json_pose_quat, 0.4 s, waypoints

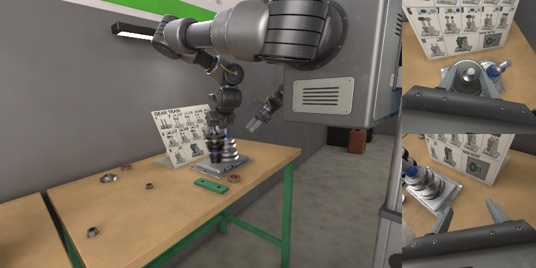R 569 -226 133, 42 57 -71, 80 -59 0, 76. L 521 71 175, 68 -20 -71, -29 -96 -1, 53. Base. Camera -150 630 358, 79 -57 -22, -60 -80 -6
{"right": {"position": [0.569, -0.226, 0.133], "rotation": [0.171, -0.825, -0.416, -0.343], "gripper": 0.076}, "left": {"position": [0.521, 0.071, 0.175], "rotation": [0.053, 0.914, -0.136, 0.380], "gripper": 0.053}, "base": [0.000, 0.000, 0.000]}

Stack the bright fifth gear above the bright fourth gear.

{"right": {"position": [0.569, -0.225, 0.133]}, "left": {"position": [0.521, 0.085, 0.215], "rotation": [0.056, 0.914, -0.136, 0.378]}}
